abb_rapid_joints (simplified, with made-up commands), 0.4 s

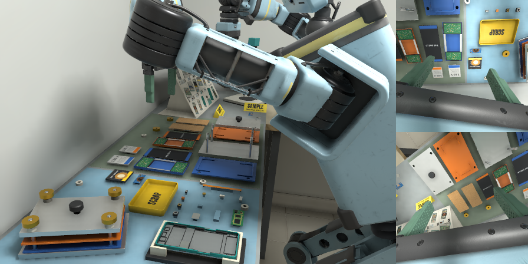R joints 150 42 -92 101 -66 102 -118, 478 -202 1066, 0 0 -100, 0 100 0, 110. L joints 148 41 -99 104 -69 93 -116, 491 195 1005, 0 0 -100, -4 100 0, 96. Torso joints 338. Base. Camera -13 914 1221, 44 -83 -35, -87 -48 3
T_ROB_R: MoveAbsJ [150.0,41.8,-91.6,101.1,-65.7,102.5,-118.3], v10, fine, tool0;
T_ROB_R: g_MoveTo 110.0;
T_ROB_L: MoveAbsJ [148.0,41.4,-99.4,103.9,-69.3,93.3,-116.3], v10, fine, tool0;
T_ROB_L: g_MoveTo 96.0;
Set_torso [338.0];
Set_base [0.0,0.0,0.0];

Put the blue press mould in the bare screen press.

T_ROB_L: MoveAbsJ [146.4,40.5,-102.2,121.0,-72.8,84.3,-95.5], v300, fine, tool0;
